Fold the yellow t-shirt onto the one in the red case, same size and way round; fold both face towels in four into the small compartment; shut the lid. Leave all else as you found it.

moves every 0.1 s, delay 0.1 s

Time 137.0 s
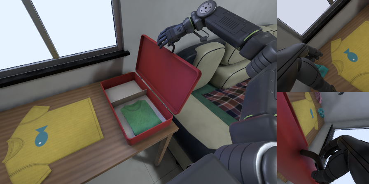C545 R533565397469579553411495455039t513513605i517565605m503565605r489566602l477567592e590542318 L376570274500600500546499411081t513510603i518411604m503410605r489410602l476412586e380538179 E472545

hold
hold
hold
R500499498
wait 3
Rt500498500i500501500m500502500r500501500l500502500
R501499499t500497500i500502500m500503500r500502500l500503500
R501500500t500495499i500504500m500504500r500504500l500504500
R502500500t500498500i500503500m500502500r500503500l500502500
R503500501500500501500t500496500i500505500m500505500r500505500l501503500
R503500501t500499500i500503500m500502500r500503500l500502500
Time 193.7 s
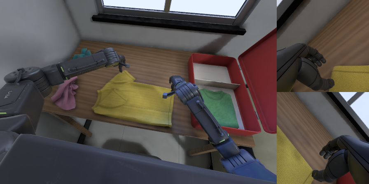C559 R545637344505597524501476597037t513515604i518564605m504564605r489565602l477566592e585614249 L476637379501600505481505402040t513487605i517435606m503434605r490434602l477432592e412579308 E510558

R501499498e541454531
Re534452531
Re527451531
Re521451531
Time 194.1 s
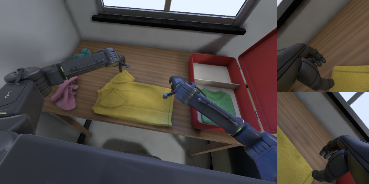C559 R545637344505597524501476597037t513515604i518564605m504564605r489565602l477566592e599599259 L476637379501600505481505402040t513487605i517435606m503434605r490434602l477432592e412579308 E510558

R501500499e515451531
Re510451531
Re504450532
Re500449531
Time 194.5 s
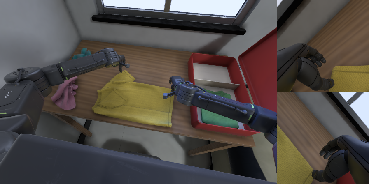C559 R545637344505597524501476597037t513515604i518564605m504564605r489565602l477566592e605583269 L476637379501600505481505402040t513487605i517435606m503434605r490434602l477432592e412579308 E510558

R501498499e497458525
hold
hold
hold
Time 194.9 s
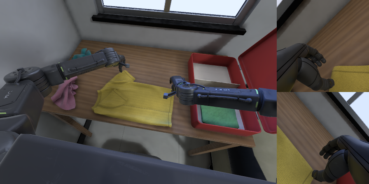C559 R546637344505597524501476597037t513515604i518564605m504564605r489565602l477566592e605568278 L476637379501600505481505402040t513487605i517435606m503434605r490434602l477432592e412579307 E510558

hold
R500503499497502501500t500501500i500499500m500499500r500499500l500499500 L500503499499500500500m500501500
R500506500494504502500t500502500i500498500m500498500r500498500l500498500 L500506499t500499500i500501500r500501500l500501500
R501511500491507503500t500506499i500496499m500498499l500498500 L500512498498500500500
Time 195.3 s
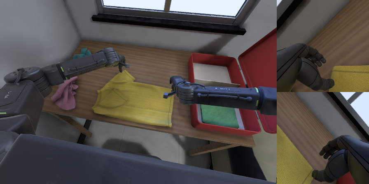C559 R546637344504597522502478597036t513515604i518564605m504564605r489564602l477566592e605568278 L476637379501600505481505402040t513487605i517435606m503434605r490434602l477433592e412579308 E510558

R501515500488509503500t500501500i500498500m500498500r500497500l500498500 L499515498498500500500r500501500
R502518500486510503500t500505500i500497500m500498500l500498500 L499517497497500500500m500501500
R501518500486510503500t501514497i500492499m500495499 L499517497497500500500
R501515500489507503500t500503500i500498500m500499500 L500515498
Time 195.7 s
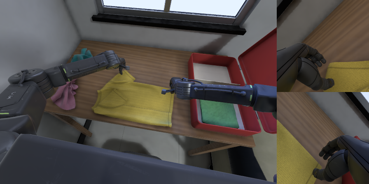C559 R546643343502600508513492599028t513520604i518560605m504561605r489561602l477563592e602569280 L476643378501600502481502402038t513486605i517435606m503435605r490435602l477433592e413581307 E510558

R500512500494504502500t500496501i500502500 L500513498
R500509499e494503504 L501510498
R501508499e496501503 L500508498
R501506499e497501502 L500506499
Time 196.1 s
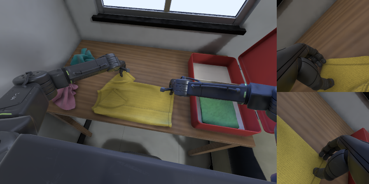C559 R546647343500600500518500598028t513519605i518560605m504560605r489561602l477563592e600570282 L476647378501600500481500402038t513486605i517435606m503436605r490435602l477433592e415583307 E510558

R500504499500500500500 L500504499
R500502499 L500502499
R500501499
hold
Li500501500
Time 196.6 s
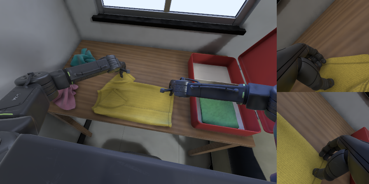C559 R547649344500600500518500598029t513519605i518560605m504560605r489561602l477563592e599571283 L476649378501600500481500402038t513486605i517435606m503436605r490435602l477433592e416584307 E510558

hold
Rt500501500i500498500m500498500r500498500l500498500 Lt500497500i500503500m500502500r500503500l500502500
Rt500506499m500499500r500495500l500494500 Lt501490498i500505499m500503499r500507500l500506500
Rt501514497i500494499m500497499r500495500 Lt501480496i500511498m500506499l500506500
Rt502522494i500491498m500495499r500496500 Lt502476493i500513497m500507498r500505500l500506500
Rt502520493i500490497m500494498r500497500l500498500 Lt501483495m500506499r500504500l500505500
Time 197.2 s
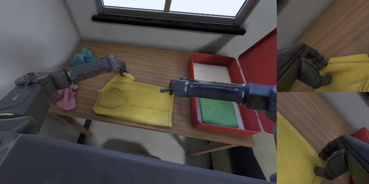C559 R547649344500600500518500598018t513527603i518556605m504558605r489556602l477558592e599571283 L476649378501600500482500402019t513473602i517443604m503440604r490441602l477439592e416584307 E510558

Rt501513495m500495499r500497500l500497500 Lt500494499m500505500r500505500l500506500
Rt500504499i500496500m500497500r500496500l500496500 L500499499t500503502i500501501m500502501r500505500
Rt500501500i499497500 Lt499506503i500499501m500500501r500502500l500501500
Rt500502500i499496500m500498500r500497500l500497500 Lt499510504i500497502r500499500l500498500
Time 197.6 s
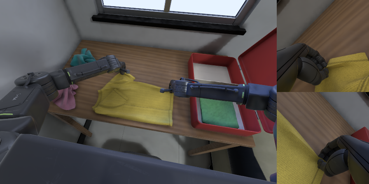C559 R546649343500600500518500598001t514539600i518551604m504553604r489552603l476554592e599571283 L476649378501600500482500402004t514464601i517449604m503445604r490447602l477445592e416584307 E510558

Rm500497500r500497500 Lt499512504i500495502m500499501r500497500l500497500
Rt500504499i500495499l500498500 Lt499507502i500498501m500501500r500499500l500499500
Rt500505498i500494498m500497499r500498500l500498500 Lt500498500m500501500r500505500l500505500
Rt501507497i500493498m500497499 Lt501490497i500504499m500502499l500506500
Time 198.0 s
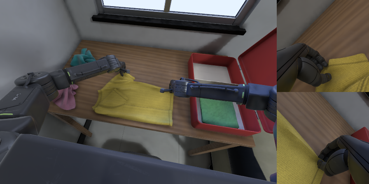C559 R546649343500600500518500598000t514538601i517550604m504550604r489549603l476551592e599571283 L476649378501600500481500402016t513474604i517446605m503445605r490445602l477443592e416584307 E510558

Rt501511495i500491497m500496499r500499500l500498500 Lt502482494i500508498m500504499
Rt502515493i500489496m500495499 Lt503475488i500514495m501507497
Rt503523486i499483493m500493497r500499500 Lt504473484i499516493m501509497r500501500l500501500
Rt503524485i499482492m500492496r500498500l501499500 Lt504475484i499517492m500508497r500502500l500502500
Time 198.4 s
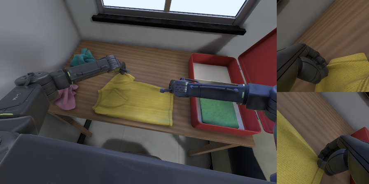C559 R546649343500600500518500598000t514539601i518550604m504549604r489548603l476549592e599571283 L476649378501600500482500402000t514461600i518451604m504451603r490450602l477449592e416584307 E510558

Rt504525483i499481491l501499500
Rt504525483i499480491m501492496l500498500 Lt505477485i500519492m500506498r500502500l500502500
Rt504524484r500498500 Lt505477485r500502500l500502500
Li498520492r500502500
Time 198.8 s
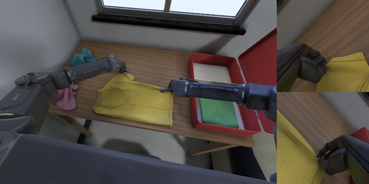C559 R547649343500600500518500598000t514542600i520550604m504548604r489546603l477548592e599571283 L476649378501600500481500402000t513454597i522451604m503455602r490452603l477451592e416584307 E510558

Rm500491496 Lt504486491i494513494m501505499r500503500l500503500
Lt502495498
Ri496480491 Li500508497
Rl500499500 Lt501524514i501490505m500497503r500503500l500502500
Rt504524484 Lt501521514i501493505m500501503r500506500l500505500
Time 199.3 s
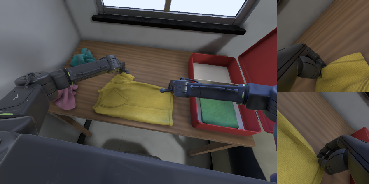C559 R546649343500600500518500598000t514542600i520550605m503548604r489545603l476547592e599571283 L476649378501600500482500402000t511442591i516463600m503456603r490455603l476454592e416584307 E510558

Li501496504m501502502l500505500
Rm501490496 Lt501517511i500500502m501505501r500504499l501505500
Ri496480491r500499500 Lt501515509i500504500m501506500
Lt502512506m501504498
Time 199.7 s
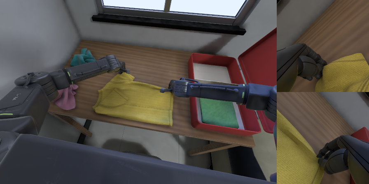C559 R547649343500600500518500598000t514542600i521550605m503548604r489545603l476546592e599571283 L476649378501600500482501402000t511445597i518455606m503456606r490461603l476459592e416584307 E510558

Rt504525483i496479490l501499500 Lt503496498i498517493m501510495
Lt505483489i496523489m502513493
Lt507479485i497526486m502514492
Rm500489495r500499500
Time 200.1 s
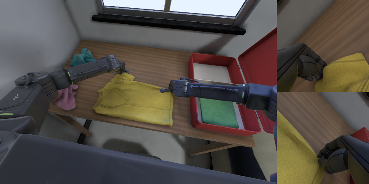C559 R547649344500600500518500598000t514542600i520550605m504548605r489544603l477545592e599571283 L476649378501600500481500402000t510445598i517458605m502459606r490462602l477461592e416584307 E510558

Li497522487
hold
Rt504525483i497478490 Lm501507496
Li497519489
Ri497478490l500499500
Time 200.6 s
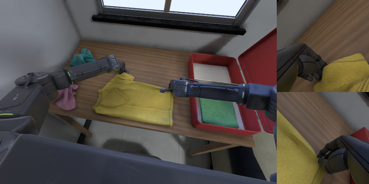C559 R546649343500600500518500598000t513543600i519550605m503547605r489543603l477545592e599571283 L476649378501600500481500402000t511443597i518462604m504465603r490462602l477461592e416584307 E510558

Rt505526482i499477489
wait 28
R500499499 L500497499t506485489i497518490m501506497l500499500
R501497500 L500495499t504498498i498510495m500501499r500498500l499497500
R501493501 L500492499t502519506i500496500m499492501r500493500l498490501
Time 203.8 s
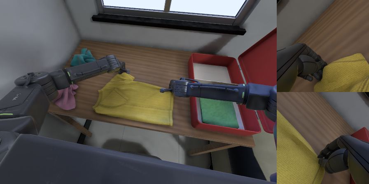C559 R546649343500600500518500598000t513543600i518550606m502548605r489543603l477544592e599571283 L476649378501600500482500402000t511443597i518461604m503464603r490462602l477460592e416584307 E510558

R501491501 L501490499t502520507i500496501m499494502r500496500l499496500
R500489501 L500489499t501524508i499492502m500489503r500492500l500494500
R500490501 L500489499t501521509i500494502m500492504r500497500l501498499
R500492501 L500492498t501526508i500489501m499489503r500492500l502495499
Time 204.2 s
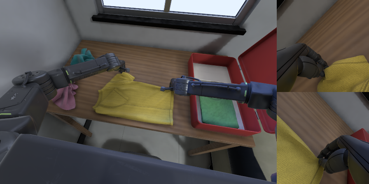C559 R547646344500600500518500598000t513543600i518550606m502548605r489543603l477544592e600569282 L476646378501600500482500402000t512446596i518460604m504463602r490455602l476453592e415583307 E510558

L500494497t500522508i500494501m499490503r500499501l501499500
L500496496t500527509i500488502m499486504r500495500l500494500
R500498499 L499497496t500523509i500491503m499489505r500501500l500499500
L500498496t500529509i501486503m499487504r500495500l500494500
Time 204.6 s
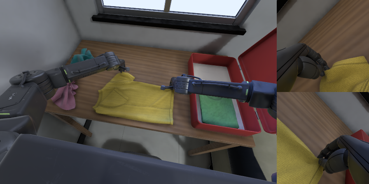C559 R547645344500600500518500598000t513543600i518550606m502548605r489543603l477544592e600568283 L476644377501600500481500402000t512447595i518461602m504462600r490450602l477449592e414582307 E510558

L499498496t500524509i500490503m499488505r500501500l500501500
L500498496t500529510i501484504m499484505r500495500l500495500e500497502
L499498496t500524510i501488504m499487506r500501500l500501500
L500498496t500530510i501482504m499482506r500495500l500495500
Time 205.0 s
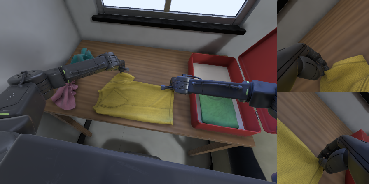C559 R546644344500600500518500598000t513543600i518550606m502548605r489543603l477544592e600568283 L475643376501600500482501402000t512448594i518461601m504462599r490447602l477446592e413582307 E510558

L500498495t500525510i501488504m499487506r500501500l500501500
L500498495t500530510i501482504m499484505r500495500l500496500
L499498496t501522508i501489504m500494502r500501500l500501500
L499499497t501528508i501483504m501490502r500495500l500495500
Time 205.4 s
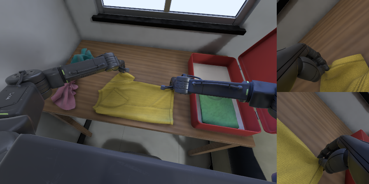C559 R547644344500600500518500598000t513543600i518550606m502548605r489543603l477544592e600568283 L475643375501600500481501402000t511456598i518456602m502450604r490445602l477444592e412581306 E510558

L499499497t501521503i499485501m501488501r500491500l500490500
Lt500519501i499484500m501485500r500487500l500488500
L500499498t500515500i499486500m500485500r500488500l500487500
Lr500491500
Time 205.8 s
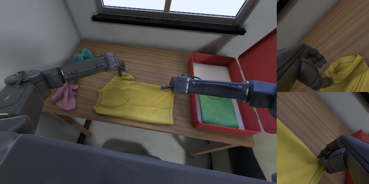C559 R547644344500600500518500598000t513543600i518550606m502548605r489543603l477544592e600568283 L475643375501600500482500402039t512486605i518434605m504435605r489435602l477433592e411581306 E510558

hold
Lm500499500l500498500
Li500499500
hold
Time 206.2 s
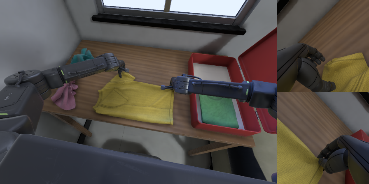C559 R547644344500600500518500598000t513543600i518550606m502548605r489543603l477544592e600568283 L475643374501600500482500402052t512493604i518429605m503428605r489428602l476426592e411581306 E510558

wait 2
L499501498l500499499
L498502496499500501500t500499500i500501500m500501500r500501500l501501500
L496505494
L495507493t500498500l500501500
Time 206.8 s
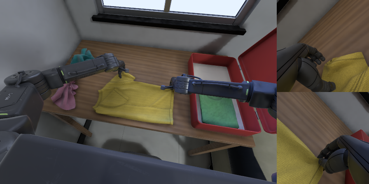C559 R546644344500600500518500598000t513543600i518550606m502548605r489543603l477544592e600568283 L475643374500600500482500402052t512493604i518428605m503428605r489428602l477426592e411581306 E510558

L496508494t500499500l500501500
L497508495
L499508497
L500508498
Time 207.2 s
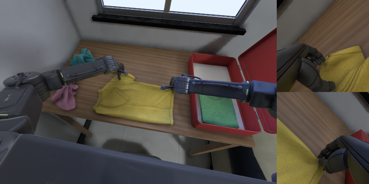C559 R547644344500600500518500598000t513543600i518550606m502548605r489543603l477544592e600568283 L473646372500600499481499402050t512492604i518429605m503429605r489429602l477427592e410582305 E510558

L500506499
L500504499
hold
hold
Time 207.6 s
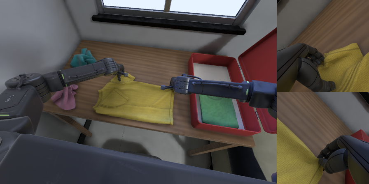C559 R547644344500600500518500598000t513543600i518550606m502548605r489543603l477544592e600568283 L473649372500600499481499402050t512492604i518429605m503429605r489429602l477427592e411583305 E510558

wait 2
Lt500499500i500501500m500501500
Lt500495500i500502500r500505500l500505500
Lt501486499i500507500m500503500r500506500l500506500
Lt502478497i500511499m500506499l500505500
Lt501482497i500510499m500507499r500504500l500504500
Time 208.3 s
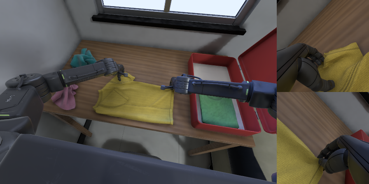C559 R547644344500600500518500598000t513543600i518550606m502548605r489543603l477544592e600568283 L473649372500600499482499402043t513487604i518431605m503430605r489433602l477431592e411583305 E510558

Li500508499m500507500r500506500l500506500
Lt500498500m500505500r500508500l500507500
Lt500503501i500502500r500505500l500504500
Lt499508502i500497500m500499500r500499500l500499500
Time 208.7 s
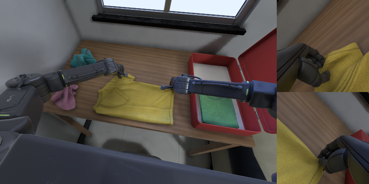C559 R546644344500600500518500598000t513543600i518550606m502548605r489543603l477544592e600568283 L473649372500600499481499402017t514470602i518442604m503439605r489439602l477438592e411583305 E510558

Lt499513502i500494501m500497501r500495500l500495500
Lt499512502i500494501r500495500l500495500
hold
Lm500499500
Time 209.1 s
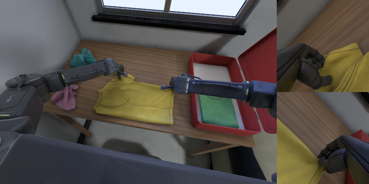C559 R547644344500600500518500598000t513543600i518550606m502548605r489543603l477544592e600568283 L473649372500600499481499402031t513481604i518438605m503437605r489437602l477435592e411583305 E510558

Lt500502500i500499500
Lt500499500i499500500m500501500r500501500
Lt500495500i500502500r500506500l500505500
Lt501488498i500505499m500503499l500506500
Lt501482496i500509499m500504499
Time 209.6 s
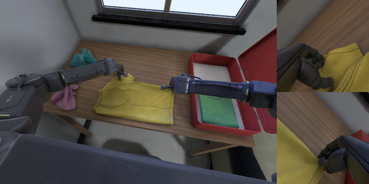C559 R547644344500600500518500598000t513543600i518550606m502548605r489543603l477544592e600568283 L473649372500600499482499402032t513482604i517438605m503437605r489439602l477437592e411583305 E510558

Lm500505499r500503500l500504500
Lt501488496i500508498m500505499r500503500l500503500
Lt500496499i500504499m500504500r500504500l500504500
Lt500496499i500504499m500504500r500504500l500504500
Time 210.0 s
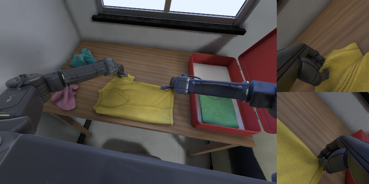C559 R547644344500600500518500598000t513543600i518550606m502548605r489543603l477544592e600568283 L473649372500600499482499402007t514465600i517447603m503443604r489444602l477442592e411583305 E510558

Lt500500501i500502500
Lt501494498i500505499m500504499r500503500l500503500
Lt501494498i500505499r500503500l500503500
Lt501492497i500506499m500504499
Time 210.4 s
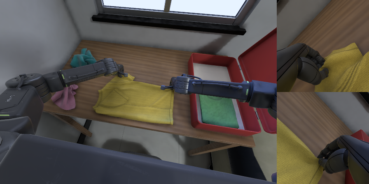C559 R547644344500600500518500598000t513543600i518550606m502548605r489543603l477544592e600568283 L473649372500600499481499402001t514462600i517450603m503447604r489448602l476446592e411583304 E510558

Lt501492497r500502500l500502500
Lt501491497i500507498m500503500r500502500l500502500
Li499508498m500503500r500502500l500502500
Lt501490496m500503500r500502500l501502500
Li499510497m500503500r500503500l501502500
Lt501489495m500503499l500503500
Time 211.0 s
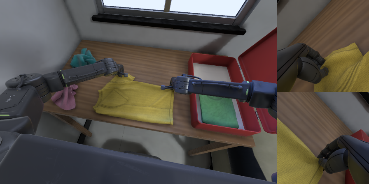C559 R547644344500600500518500598000t513543600i518550606m502548605r489543603l477544592e600568283 L473649372500600499481499402000t514461601i517450605m503451604r489451602l477450592e411583305 E510558

Li500510496m500503499r500502500
Lt501488495i500511496
Lr500501500
Lm500503499
Lt501488494r500501500l500501500
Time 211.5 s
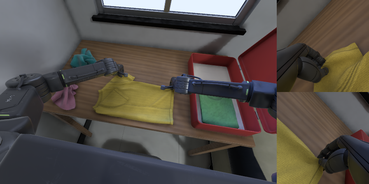C559 R547644344500600500518500598000t513543600i518550606m502548605r489543603l477544592e600568283 L473649372500600499482499402000t514461601i518450605m503453603r489455602l476453592e411583305 E510558

Li499512496
Lr500501500
Lm501503499
Lt501487494
L500498501l501501500
R501499500 L501496503r500501500
R501499501 L501493508
R502499503501500500500 L502489512501500500500
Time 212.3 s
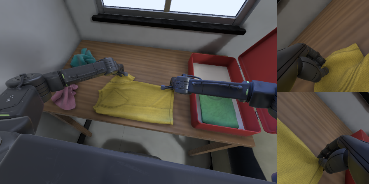C559 R547644344500600500518500598000t513543600i518550606m502548605r489543603l477544592e600568283 L473648373500600499482499402000t514461602i518450605m504453604r489456603l477455592e411583305 E510558

R502499507503500499500 L502488516503500500500
R502499511505500499500 L502488519505500500500
R502499515506500499500 L502490522507500499500
R503500518507500499500 L502490523508500499500
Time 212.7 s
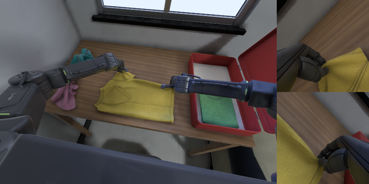C559 R547644348501600503518497598000t513543600i518550606m502548605r489543603l477544592e600569283 L474645379500600503481503402000t514461602i518450605m504453604r489456602l477455592e413582307 E510558

R503500519508500499500 L502491524509500498500
R503500519509501498500e492504505 L503491524509500498500
R503499517508501498500 L502492521508500499500
R502499513506500499500 L502493516506500499500e509498506
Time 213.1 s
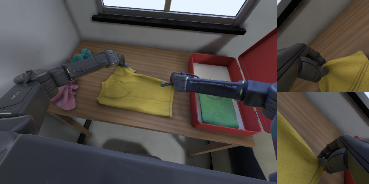C559 R548644355503599512518487597000t513543600i518550606m502548605r489543603l477544592e598570284 L475642388502599512482513403000t514461602i518450605m504453604r490456602l477455592e416582308 E510558

R501499508504500500500 L501495510505500499500
hold
L500498501
hold
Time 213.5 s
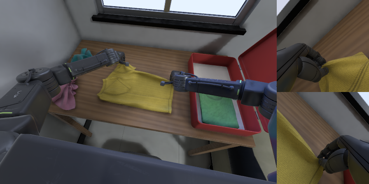C559 R549644358503599516518483597000t513543600i518550606m502548605r489543603l477544592e596571285 L475640392503598517482518403000t514461602i518450605m504453604r490456602l477455592e418582309 E510558

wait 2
R500499499501500499500
R500498498502500499500 L499495496501500500500
R500497497503499499500 L499490492503500500500
R499496495505499499500 L498483486505500500500
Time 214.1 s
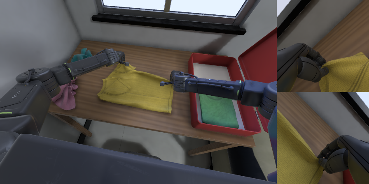C559 R549644358504598518518482597000t513543600i518550606m502548605r489543603l477544592e596571284 L475640392503598518482518403000t514461602i518450605m504453604r490456602l477455592e417582309 E510558

R499495493506499499500 L498479482506500499500
R498495491508499499500 L496478478507500499500
R499495491508499498500 L496480475507500498500m500504499
R498495491508498498500 L496484472507500498500
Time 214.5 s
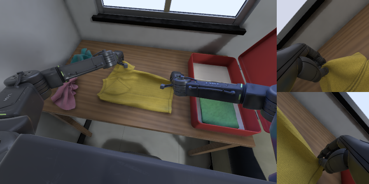C559 R548642356505597525517474595000t513543600i518551606m502548605r489543603l477544592e598572283 L474633386504597525482526405000t514461602i518450605m504453604r489456602l477455592e411581306 E510558

R498496490508499498500 L496488470507500499500i499513495
R498498489508499498500 L496492469508500499500e481501484
R499499489508499498500 L496495468508500499500t501486493
R499499489508499498500 L495499467507500498500
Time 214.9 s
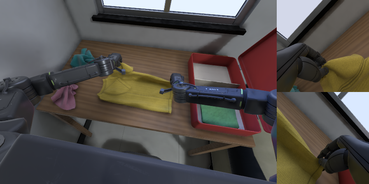C559 R548641353507594534515465593000t513543600i518551606m502548605r489543603l477544592e600574281 L473629376505594534483535408000t514461602i518450605m504454604r489456602l477455592e403582300 E510558

R499500488507499499500 L496502468507500498500
R498501488506499499500 L496507469506501499500
R498502488505499499500r500499500e501504497 L496510470505501499500
R498503489505499499500 L496513472504500500500
